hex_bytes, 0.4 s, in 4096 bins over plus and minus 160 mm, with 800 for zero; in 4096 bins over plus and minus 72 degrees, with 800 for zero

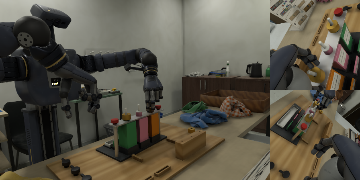R -154 125 521, 0 100 0, 73 0 69, 50, tips 15 14 124, 23 79 126, 6 79 125, -10 41 66, -21 39 59. L 53 193 811, 0 100 0, -2 0 100, 42, tips 15 -18 124, 24 -75 126, 6 -75 125, -10 -41 64, -22 -40 58. Base. Camera 1153, -1 14 99, 100 5 0

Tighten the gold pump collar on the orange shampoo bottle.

8008008008008008007938008008008008008008008008008008008008008008007FE7F18017F87FF45F90280080080080080080080080080080180D815800800800800800800
